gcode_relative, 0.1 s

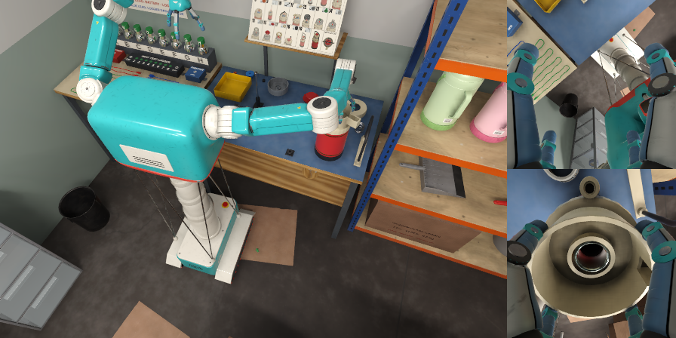R 372 -605 1036, 0 -2 -100, -94 -33 1, 113, tips 0 -63 124, 63 0 124, 0 64 124, -63 0 123. L 375 33 1339, -1 0 -100, 0 -100 0, 126, tips 0 73 123, 73 0 123, 0 -73 123, -73 0 123. Base. Camera -633 -616 2019, 52 22 -82, 30 -95 -6

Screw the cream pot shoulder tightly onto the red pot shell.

T1 G91 G1 X0.1 Y-0.3 Z-0.8 A0.0 B0.0 C-1.0 S98.6
